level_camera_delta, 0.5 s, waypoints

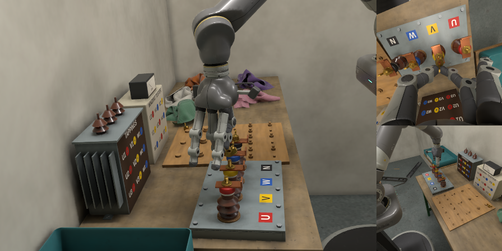R 44 394 885, 0 100 -3, -49 -3 -87, 0, tips 0 -12 175, 30 102 174, 0 10 178, -30 97 176. Camera 573, -4 35 94, 99 10 0

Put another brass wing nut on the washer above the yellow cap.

R500509501498500501500t500511495i500506496m500483492r500500500
